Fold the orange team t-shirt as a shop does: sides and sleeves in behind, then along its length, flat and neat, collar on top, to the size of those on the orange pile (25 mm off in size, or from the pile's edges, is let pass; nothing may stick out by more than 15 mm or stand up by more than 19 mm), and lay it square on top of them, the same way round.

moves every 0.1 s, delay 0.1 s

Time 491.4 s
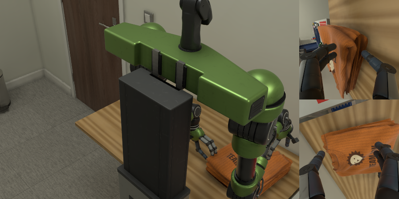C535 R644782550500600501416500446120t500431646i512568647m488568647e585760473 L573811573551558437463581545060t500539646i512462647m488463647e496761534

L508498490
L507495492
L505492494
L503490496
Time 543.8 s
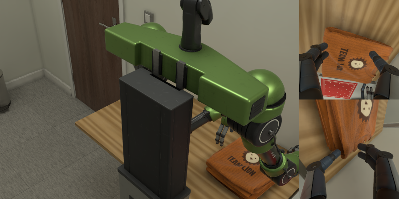C535 R670805558449564558458423548040t500471646i512528647m488528647e618746487 L591785577499600500564500577100t500559646i512442647m488442646e503761541

R505495494
hold
hold
R499499499
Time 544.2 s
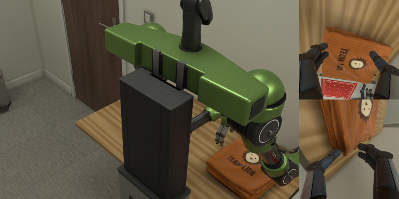C535 R672803556450564558458423548040t500471646i512528647m488528647e619746486 L591785577499600500564500577100t500559646i512442647m488442646e503761541

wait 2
R498499500498500497500
R498498501495500495500
R498498501492500492500
R498496503490500490500
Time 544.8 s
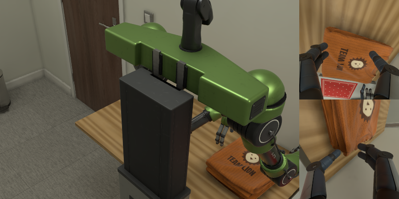C535 R672804555451567556456426551040t500471646i512528647m488528647e619746486 L592785577499600500564500577100t500559646i512442647m488442646e503761541

R498494505488499488500
R498494506487499487500
R496498503485499487500
R497498502485499487500
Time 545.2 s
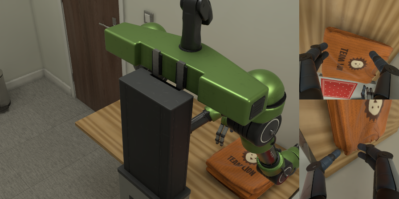C535 R671803556459578547448437558040t500471646i512528647m488528647e616747489 L591785577499600500564500577100t500559646i512442647m488442646e504761541

R497499502485499486500 L499499499
R497500502486499487500
R497502502486499487500
R497504503487499488500
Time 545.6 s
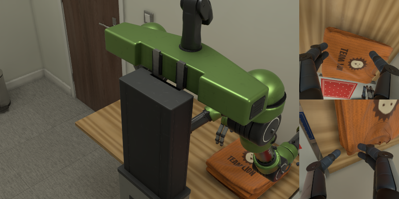C535 R671803557472591531439458568040t500471646i512528647m488528647e613747492 L591785577499600500564500577100t500559646i512442647m488442646e503761541

R497506503488499488500
R498508502489499490500
R498512501492499493500
R499515500
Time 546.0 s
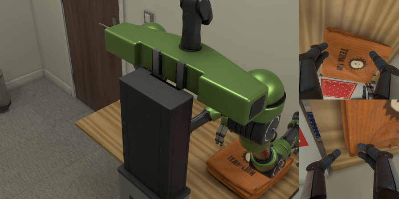C535 R671806558484597518434476571040t500471646i512528647m488528647e610747496 L591785578499600500564500577100t500559646i512442647m488442646e504761541

R499518499
R499518499
R499513499
hold
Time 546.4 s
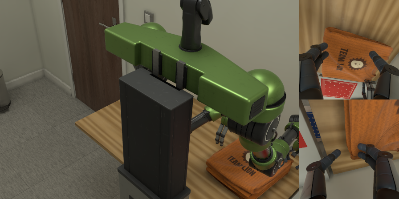C535 R671811558485598515434479572040t500471646i512528647m488528647e610746497 L591785577500600500564500577100t500559646i512442647m488442646e503761541

hold
Rm500499500
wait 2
R499493498
R498485498
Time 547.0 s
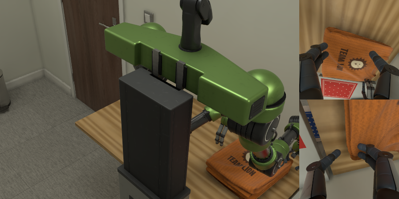C535 R671812558485598516434478572040t500471646i512528646m488528647e610746497 L591785577500600500564500577100t500559646i512442647m488442646e504761541

R497479497
R495477496
R493481494
R490487492
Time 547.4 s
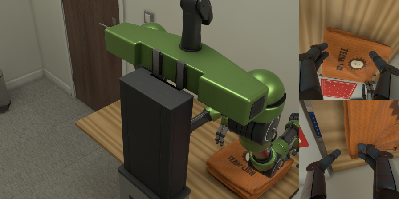C535 R670807557485598516434479572040t500471646i512528647m488528647e609747496 L591785578499600500564500577100t500559646i512442647m488442646e504761541

R485491488
R479494483
R473495478
R467496474
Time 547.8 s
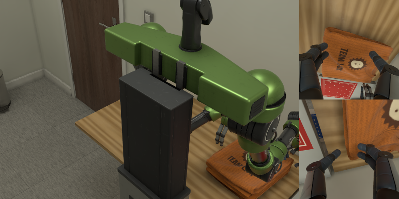C535 R666804554486598516434479572040t500471646i512528647m488528647e605750493 L591785578499600500564500577100t500559646i512442647m488442646e503761541

R462496470500500500500
R458497468
R457498468
R458499468
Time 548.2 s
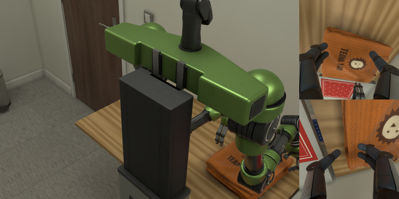C535 R655802545486598516434479572040t500471646i512528647m488528647e596756483 L591785577499600500564500577100t500559646i512442647m488442646e504761541

R459499468
R459500468
R458500468
R458501468
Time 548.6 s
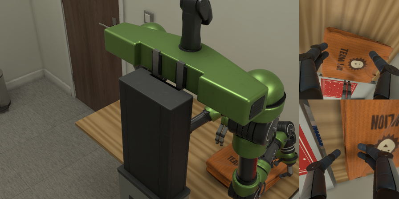C535 R642802535486598516434479572040t500471646i512528647m488528647e586760472 L591785577499600500564500577100t500559646i512442647m488442646e504761541

R459501469
R462502470
R466502473
R471503477
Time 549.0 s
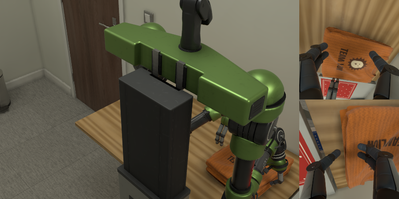C535 R628803525486598516434479572040t500471646i512528647m488528647e576761459 L591785577499600500564500577100t500559646i512442647m488442646e504761541

R477504482
R483505486
R488511490
R491517492
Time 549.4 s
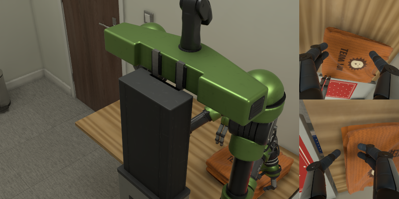C535 R620804519486598516434479572040t500471646i512528647m488528647e571761451 L591785577500600500564500577100t500559646i512442647m488442646e504761541

R494522495
R495523496
R497517497
hold
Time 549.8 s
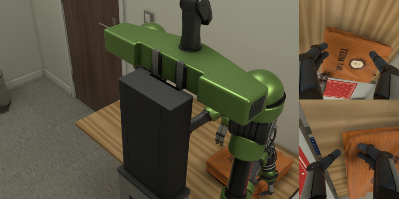C535 R618810517486598515434479572040t500471646i512528647m488528647e569760448 L591785577499600500564500577100t500559646i512442647m488442646e504761541

hold
Rm500501500
hold
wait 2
R498502499
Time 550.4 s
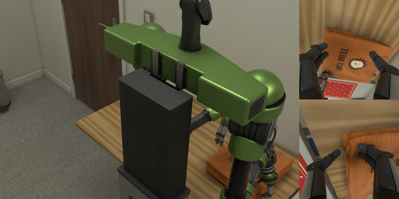C535 R618812517485598516434478572040t500471646i512528646m488528646e569760448 L591785577499600500564500577100t500559646i512442647m488442646e504761541

R497502498i500499501
R495502497
R495502496
R494502495
R494502495
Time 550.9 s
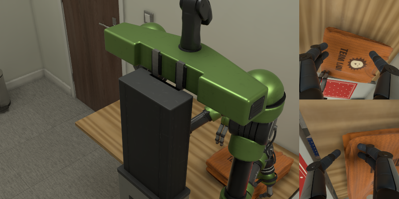C535 R617812516486598516434478572040t500471646i512528647m488528646e568760447 L591785578499600500564500577100t500559646i512442647m488442646e504761541

hold
Rm500500501
hold
hold
hold
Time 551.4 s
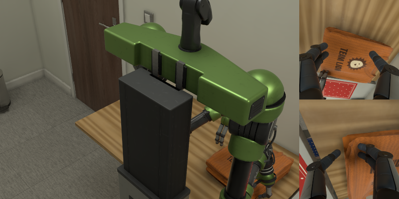C535 R616812516486598516434478572041t500471646i512529647m488528647e568760446 L591785578499600500564500577100t500559646i512442647m488442646e504761541

hold
R499498498500500500500
R500494498501500501500
R501490497502500502500
R501487498503499503500m500499500
R502487498504500504500i500499499
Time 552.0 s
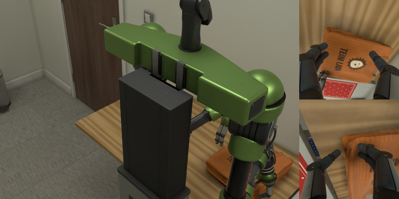C535 R616811515485597517434477572041t500471646i512528647m488529647e567760446 L591785577499600500564500577100t500559646i512442647m488442646e504761541

R503489498505500505500
R505493498507500507500
R506495498509500508500i500501500m500500499
R508496499511500509500
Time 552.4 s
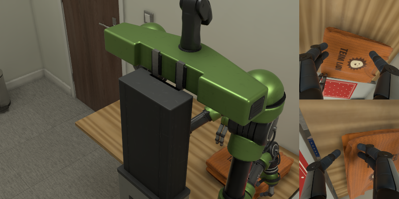C535 R617807515479595523436469570040t500471646i512527646m488528647e566760446 L591785577500600500564500577100t500559646i512442647m488442646e504761541

R509497499512501510500
R510497499513501511500
R510498500513501512500
R510498500513500512500
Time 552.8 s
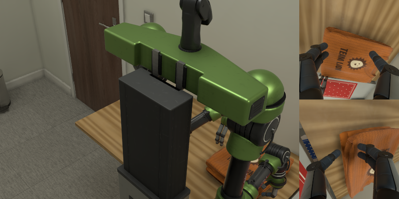C535 R620806515469589535440453565040t500471646i512528646m488528646e565760448 L591785577500600500564500577100t500559646i512442647m488442646e504761541

R510499500513500512500
R509500500513501512500
R508500501513501512500
R506501501513501511500
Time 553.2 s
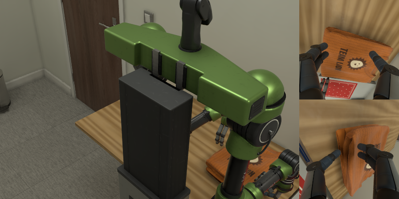C535 R623806515458577547448437558040t500471646i512528646m488528646e566760452 L591785577500600500564500577100t500559646i512442647m488442646e504761541

R504502501513501511500
R504504500512501511500
R503506500512501510500
R503507500511501509500
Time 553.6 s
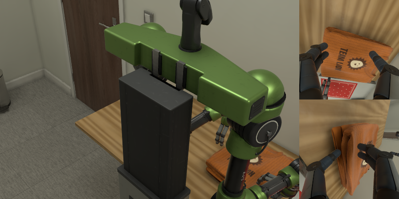C535 R625806516449564558458423548040t500471646i512528646m488528646e568761455 L591785577500600500564500577100t500559646i512442647m488442646e504761541

R502508501511501509500
R502508501510500508500
R501508500509500508500
R500508500508500507500
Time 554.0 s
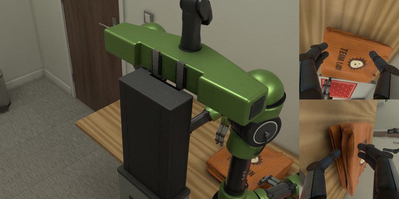C535 R626809517443550565467414538040t500471646i512528646m488528646e571761457 L591785577499600500564500577100t500559646i512442647m488442646e504761541

R500507500506501506500
R500504500504501504500
hold
hold
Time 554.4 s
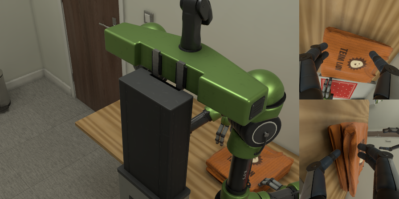C535 R626811517440541569473409531040t500471646i512528646m488528646e573761458 L591785577499600500564500577100t500559646i512442647m488442646e504761541

hold
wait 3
R499501499
hold
hold
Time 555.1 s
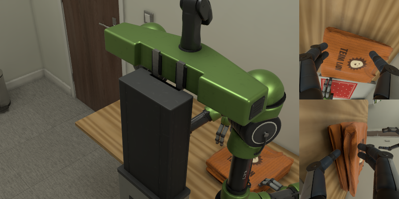C535 R626811517440540569474408531040t500471646i512528646m488528646e573761458 L591785577499600500564500577100t500559646i512442647m488442646e504761541

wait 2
R500500501501500500500
R500500503502500501500
R500500505503500502500
R499500507504500503500
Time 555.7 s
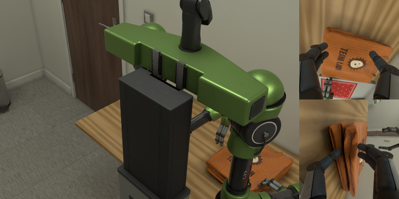C535 R626811517440540570474408530040t500471646i512528646m488528646e573761458 L591785577499600500564500577100t500559646i512442647m488442646e504761541

R497500508504500503500
R496500509503500503500
R495499509
R495498509
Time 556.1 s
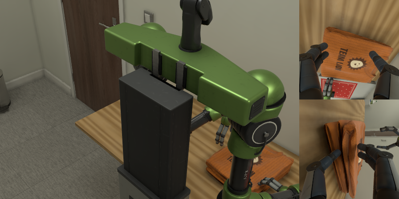C535 R626811520439535571477406526040t500471646i512528646m488528646e575761458 L591785577499600500564500577100t500559646i512442647m488442646e504761541

R495499506
R497499503
hold
hold
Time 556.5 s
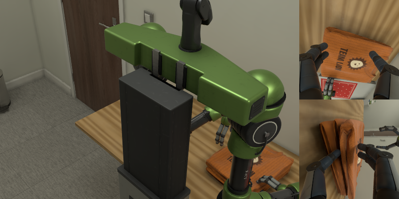C535 R625811522439534571478406526040t500471646i512528646m488528646e575761458 L591785577499600500564500577100t500559646i512442647m488442646e504761541

hold
Rt500501499i500495500m500496500
hold
R500499499t500501500m500496500
R500498499i500495500m500496500
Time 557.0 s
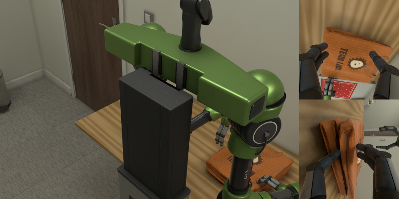C535 R625811522439534571478406526036t500471645i512524646m488525646e575761458 L591785577499600500564500577100t500559646i512442647m488442646e504761541

R500498498i500495500m500496500
Rt500499500m500496500
R500499499i500495500m500496500
Ri500495500m500496500
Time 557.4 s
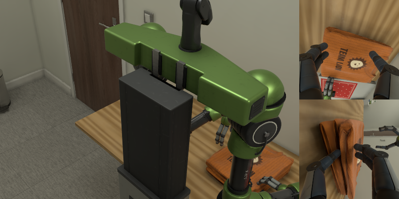C535 R625811522439534571478406526032t500471646i512519646m488520646e575761458 L591785577499600500564500577100t500559646i512442647m488442646e504761541

Ri500495500m500496500
R499501499i500495500m500496500
R499502499i500495500m500496500
R499503499i500495500m500496500
